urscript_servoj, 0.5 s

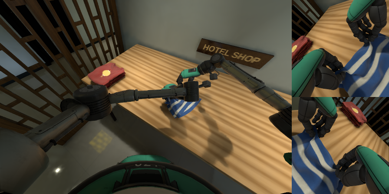R joints 56 48 -53 73 100 -69 -61, 543 -232 870, -4 6 -100, 30 95 4, 0, tips 17 45 122, 20 59 126, 5 53 123, -13 51 122, -28 53 110. L joints 67 -5 -87 82 23 -100 105, 451 -142 873, 5 -4 -100, -92 -38 -4, 0, tips 18 -46 121, 20 -60 126, 4 -57 125, -12 -52 122, -28 -54 109. Torso joints 281. Base. Head 0 48. Camera 115 0 1327, 60 0 -80, 0 -100 0
servoj([0.9817, 0.8321, -0.9276, 1.2814, 1.7432, -1.2084, -1.0610]) # right
rq_move(255) # right
set_thumb([0.017, 0.045, 0.122]) # right
set_index([0.020, 0.059, 0.126]) # right
set_middle([0.005, 0.053, 0.123]) # right
set_ring([-0.013, 0.051, 0.122]) # right
set_little([-0.028, 0.053, 0.110]) # right
servoj([1.1736, -0.0908, -1.5175, 1.4334, 0.4091, -1.7504, 1.8398]) # left
rq_move(255) # left
set_thumb([0.018, -0.046, 0.121]) # left
set_index([0.020, -0.060, 0.126]) # left
set_middle([0.004, -0.057, 0.125]) # left
set_ring([-0.012, -0.052, 0.122]) # left
set_little([-0.028, -0.054, 0.109]) # left
set_torso([0.281])
set_base([0.000, 0.000, 0.0000])
set_head([0.0005, 0.8388])

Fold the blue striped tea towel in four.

servoj([0.9698, 0.8601, -0.9103, 1.3132, 1.7608, -1.2093, -1.0578]) # right
set_thumb([0.019, 0.067, 0.111]) # right
set_index([0.020, 0.040, 0.118]) # right
set_middle([0.005, 0.048, 0.121]) # right
servoj([1.1800, -0.1047, -1.5171, 1.4395, 0.4047, -1.7725, 1.8392]) # left
set_thumb([0.019, -0.067, 0.110]) # left
set_index([0.020, -0.041, 0.118]) # left
set_middle([0.004, -0.049, 0.122]) # left
set_little([-0.028, -0.053, 0.109]) # left
set_base([0.000, 0.000, 0.0004])
